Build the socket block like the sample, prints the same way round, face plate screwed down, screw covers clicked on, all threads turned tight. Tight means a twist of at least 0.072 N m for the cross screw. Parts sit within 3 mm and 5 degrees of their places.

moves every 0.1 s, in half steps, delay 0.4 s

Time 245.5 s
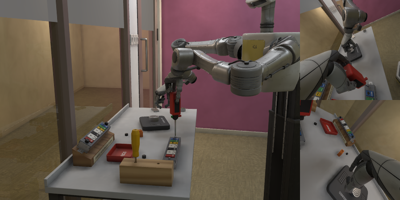C512 R518599657496599513406500465008t517533622i519568624m507547580r489543571e552521744 L529575598500600500534500406036t514477634i526425635m507424635r489453560e581537499

Lt500471492
Lt500471492
Lt500471492i498514496
Lt500471492
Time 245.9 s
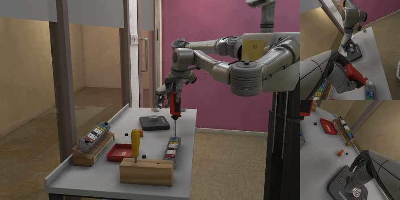C512 R518599657496599513406500465008t517533622i519568624m507547580r489543571e552521744 L529575598500600500534500406036t514477634i526425635m507424635r489453560e581537499

Lt500471491
Lt500470491
Lt500470491i498515496
Lt500470491
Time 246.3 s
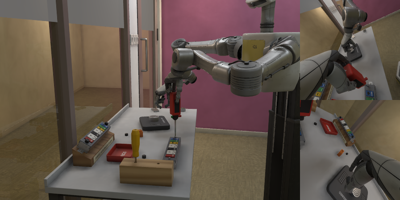C512 R518599657496599513406500465008t517533622i519568624m507547580r489543571e552521744 L529575598500600500534500406036t514477634i526425635m507424635r489453560e581537499

Lt500470491
Lt500470491
Lt500470491
Lt500470491
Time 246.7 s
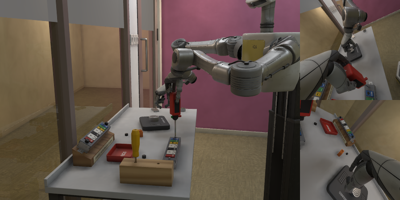C512 R518599657496599513406500465008t517533622i519568624m507547580r489543571e552521744 L529575598500600500534500406036t514477634i525425635m507424635r489453560e581537499

Lt500470491
Lt500470491
Lt500470491
Lt500470491
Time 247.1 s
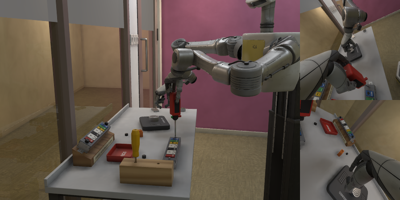C512 R518599657496599513406500465008t517533622i519568624m507547580r489543571e552521744 L529575598500600500534500406036t514477634i525425635m507424635r489453560e581537499

Lt500470491
Lt500470491
Lt500470491
Lt499470491
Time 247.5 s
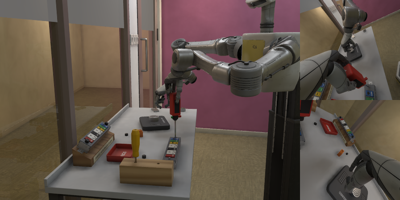C512 R518599657496599513406500465008t517533622i519568624m507547580r489543571e552521744 L529575598500600500534500406036t514477634i525424635m507425635r489453560e581537499

Lt499470491
Lt499470491
Lt499470491
Lt499470492
